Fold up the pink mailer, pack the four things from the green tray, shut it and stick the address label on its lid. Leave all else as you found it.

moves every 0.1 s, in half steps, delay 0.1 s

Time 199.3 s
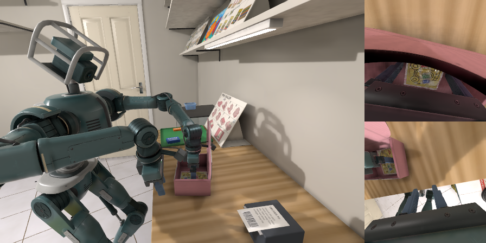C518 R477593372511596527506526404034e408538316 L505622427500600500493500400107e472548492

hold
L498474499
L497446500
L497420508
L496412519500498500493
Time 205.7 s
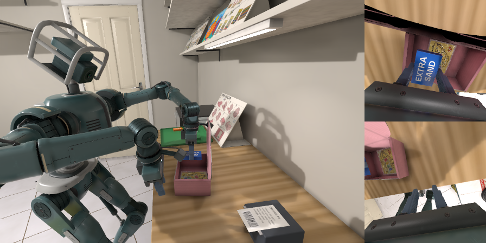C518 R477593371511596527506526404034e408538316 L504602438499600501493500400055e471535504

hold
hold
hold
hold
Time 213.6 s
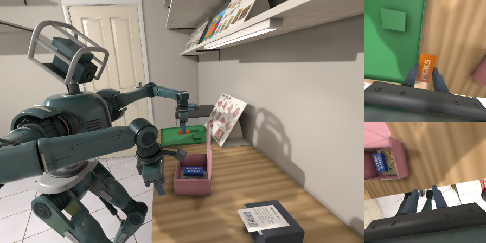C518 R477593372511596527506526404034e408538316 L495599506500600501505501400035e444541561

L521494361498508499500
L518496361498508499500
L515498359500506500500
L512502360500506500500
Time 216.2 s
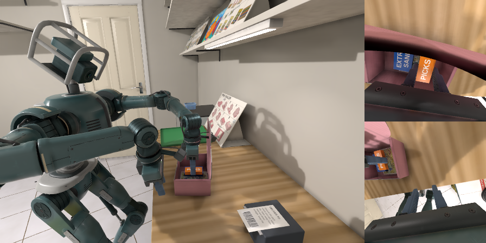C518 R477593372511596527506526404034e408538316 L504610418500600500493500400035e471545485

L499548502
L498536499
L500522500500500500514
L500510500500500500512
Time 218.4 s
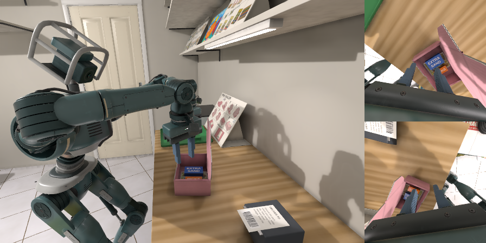C518 R497573381502600509414506449040e431522336 L504578453500600500568500427044e467526517

R554484525491554506500 L553458539500434500497
R557486524490556503500 L562464531500434500500e497482480
R557488524490554503500 L564470525500438500500
R554496525494542501500 L560484512501446498500
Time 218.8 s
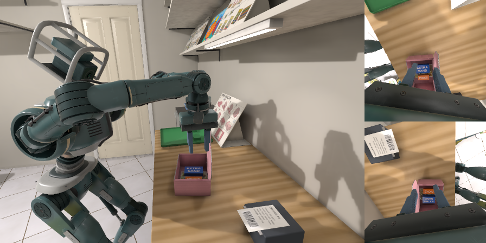C518 R509569386500600502401501488040e440519350 L516569461500600500595500469041e465523517

R545504523497528500500 L550500502503460500500
R528506513500516500500 L530504497503478500500
L510502497
hold
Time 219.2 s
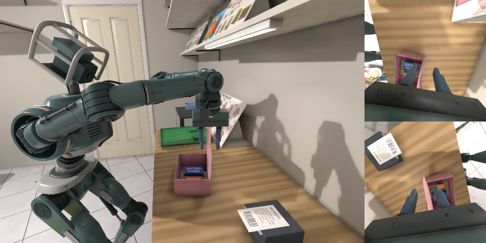C518 R517570389499600500400499507040e447521363 L524568462499600501600501493041e467523509

hold
R502514501 L498514499
R502528504500498500495 L497528498498500499495
R502540504 L496540499
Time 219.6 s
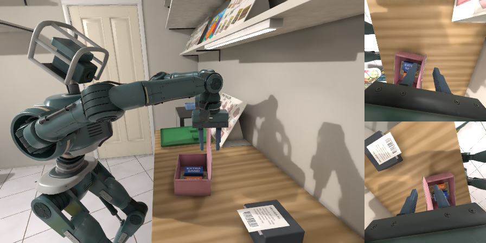C518 R517571390500600500400500507040e447521362 L524570461500600501600500493041e467523509

R500544503500500500484 L494544501500498500483
R500538500 L496538499
R500530500500500500489 L500530500500500500489
R500520503 L500520500
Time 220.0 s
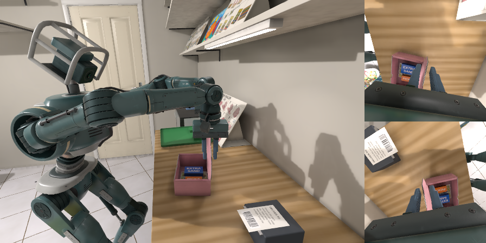C518 R517580390500600500400500506019e448525361 L523578461500600500600500494019e468527512

R500514503500498500484 L500514500500500500484
hold
R498502499500500500500
hold
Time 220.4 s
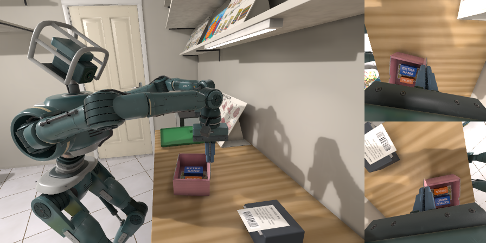C518 R517582390500600500400500506002e449526361 L523581461500600500600500494002e468528513

R500500500500502500500 L500500500499498502500
R496502499500514500500e495490496 L494502501499484502500
R490502503503530500500 L488502499497470500500
R484502505504546501500 L482502497494454501500
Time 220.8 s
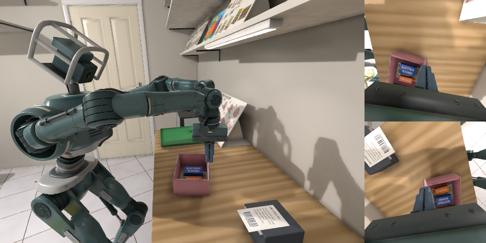C518 R517582390500600500401500513002e448525360 L522581461500600500600500502002e468528513

R480502507506558502500 L479504495493442502500
R480504510509564502500 L477504491492436501500
R478504513510566500500 L476504489490434500500
R479504515511566498500 L477506488490436500500e489484522
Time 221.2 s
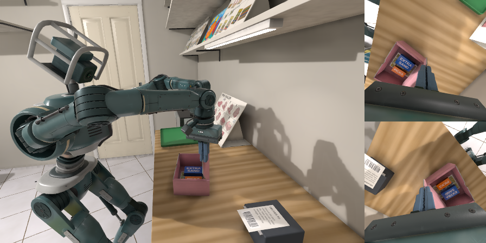C518 R512583392501600502415499553002e446523357 L518581460501600498590501543002e467526516

R481504516510564497500 L478506486491436498500e490484517
R483504517510564497500e482478487 L480506483491436498500
R483504520510566497500 L481506481491436498500
R485506521510566497500 L483506480490436497500
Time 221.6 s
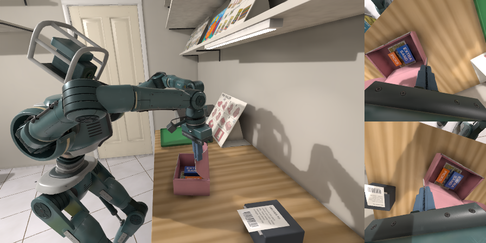C518 R507583396506600505449498586002e442518353 L513581457504600494561502579002e465523520

R486508519511564496500 L483508480489436494500
R486510519512562491500 L483512480489438492500
R483516517511558486500 L479516482488444486500
R476526509509542472500e469478475 L473526490489460472500
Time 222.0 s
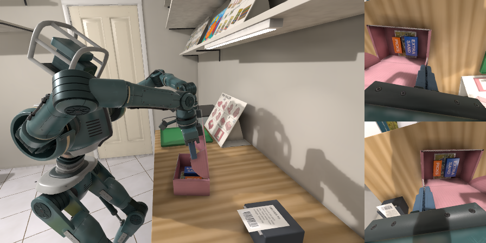C518 R504584401517598507492494600002e438513352 L509583452515599491519506598002e463519521

R470536500504524461500e467490461 L468536496491476458500
R470542497502512457500e473502463 L469542502493488455500
R475542497501506458500e484502478 L474542505495496459500
R476542495500504460500e496512482 L475542507497500460500
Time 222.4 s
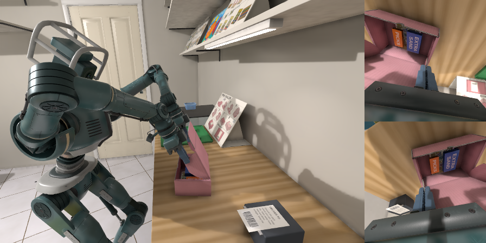C518 R498590403548588506504492600003e432510346 L502589451546588489507508599003e459513524

R478544493499504462500e511548471 L478544506496500462500
R482544491500502460500e520586460 L481544506496498462500
R486542492500502460500e521602458 L484542505497498460500
R488538493500504463500e521606468 L486538505496498462500
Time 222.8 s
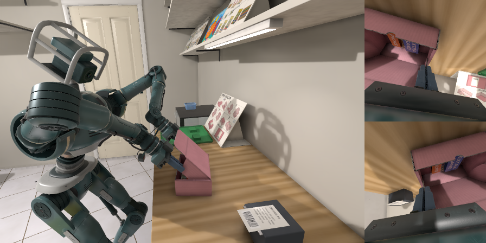C518 R493599403573569505500493600003e433518341 L498597451571569488511507599003e461514520

R490526493502504474500e511582478 L489526504495498474500
R500502493503504500500 L499502504497498500500e504516515
R512480491502502524500 L511480506499498524500e483490550
R519466491503502540500e473450493 L520466507502498541500e470468557
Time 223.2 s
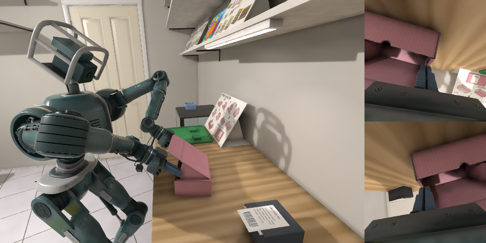C518 R492601404579562504500493600003e436532337 L496600451578562487511507599003e465521515

R523458492506504546500e477470491 L524460505500498547500e470470550
R520458493505504544500e487490490 L520460503500496544500e481490543
R515464493505502536521 L515466503498498536522
R508478496505502521500 L509480504497498520500
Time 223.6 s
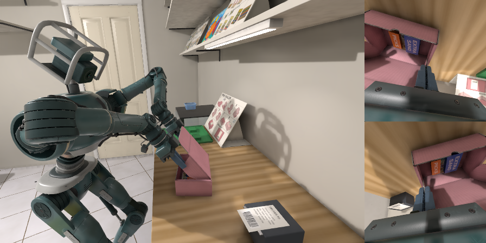C518 R495594403555583505503492600002e433525337 L500592451554583489508508599003e460516525

hold
hold
L501498498500500500500
hold
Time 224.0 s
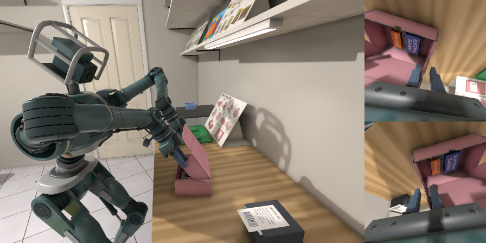C518 R496592403550586505505491599024e432524337 L500590452549586488507509599025e459516527

hold
hold
R486480499498496499500 L483476503503506500500
R470458497496490499500 L470452510503510502491
R464450495489476502500 L486442529497510518500
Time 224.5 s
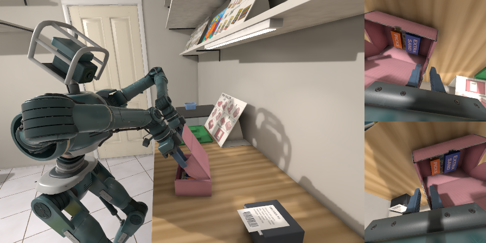C518 R495590403550586506504491600024e431523336 L499588452549587488509508599025e459515527

R466458492482464504496 L514450548489508534488
R477476491476452505500e477484488 L546468556484506548500
R487490488474444505495e484492491 L563484549482504554493
R492496487475444507500e492500494 L575506523482504551500
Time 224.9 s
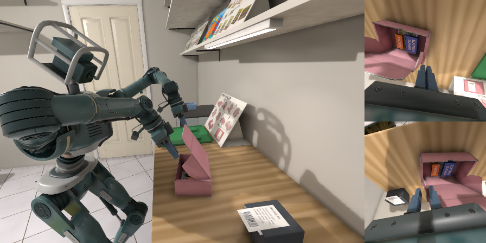C518 R488581401547588507479503598020e426519333 L501578461528594480512517598003e454517539

R492496487475446507495e495500496 L578524495484504545500
R492496487475446507500 L571538468487502535500
R493496485474444508500 L562544444490502527500
R491496486472442507500 L542544416493500520500
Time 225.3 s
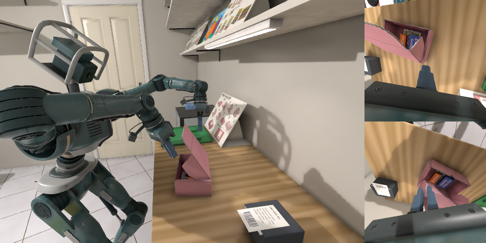C518 R486580398539592508441518579010e424519332 L517581461494595468506532595000e464529528

R491496486472440507496 L517538393496500509500
R489494484472438507500 L500530393499500502500
R490496483472440507495e501492506 L494522411
R492496484475446507500 L490518423
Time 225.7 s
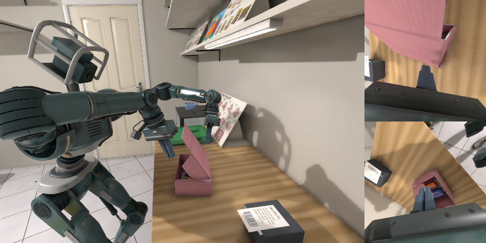C518 R484579395530595504412526540003e424519332 L522590441483592465503536593000e471537506

R494496488479458505500 L483514428
R496496492488474503500 L478512446
R500498497494488501500 L474514478
L474516498499500502500
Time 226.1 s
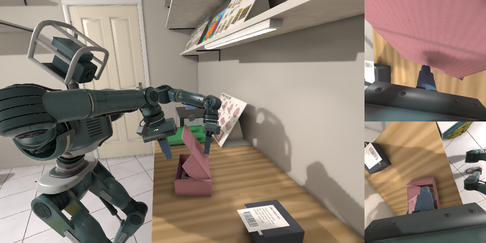C518 R483578392526597499404526507000e424518332 L518593426484592465503536593000e471539495

L473520503498500503500
R501508508500502503500 L474528501495500506500
R503518520501500508500 L476534502492502511500
R504528535500500513500 L482536501490502510500
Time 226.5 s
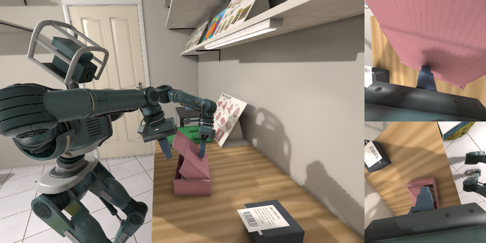C518 R483579393525597499403525506000e425518333 L513597426482591463502538593000e472540501

R502536548501500516500 L484538501
R500536557500500513500 L490532500498500503500
R496532562501500508500 L496526499
R491528563501500506500e534498548 L506514499
